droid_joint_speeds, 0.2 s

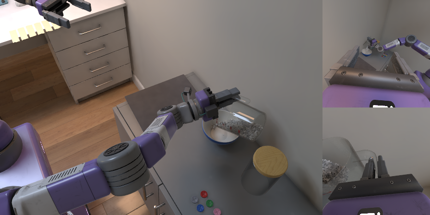R joints 11 69 27 76 1 -67 26, 766 -147 1055, 96 -21 17, -9 34 94, 13. L joints 36 8 -3 106 69 87 56, 429 276 1217, 51 -86 -7, -86 -51 3, 94. Torso joints 224. Camera 289 -500 1723, 30 52 -80, 86 -50 0

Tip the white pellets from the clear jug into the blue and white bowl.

[-0.09, 0.06, -0.09, -0.03, -0.07, -0.12, -0.13, 1.00, 0.00, 0.00, 0.00, 0.00, 0.00, 0.00, 0.00, 0.00, 0.000]
